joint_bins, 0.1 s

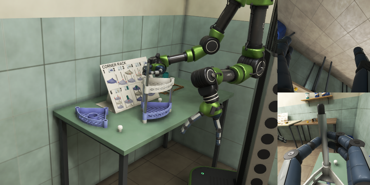R joints -15 18 57 89 -98 -16, 531 139 289, 29 96 2, 96 -29 0, 10, tips 0 -13 145, 12 14 146, -12 14 146. L joints 50 -15 110 -27 -105 -44, 245 489 147, 22 24 -94, -97 -8 -25, 126, tips 0 75 145, 12 -74 147, -12 -74 147. Torso joints 734. Base. Camera 314 1475 660, 18 -92 -34, -98 -21 5

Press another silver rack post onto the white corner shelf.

128 128 126 128 128 126 0 128 128 128 128 128 128 128 128 128 128 128 128 128 128 128 255 128 128 128 128 128 128 128 128 128 128 128 128 128
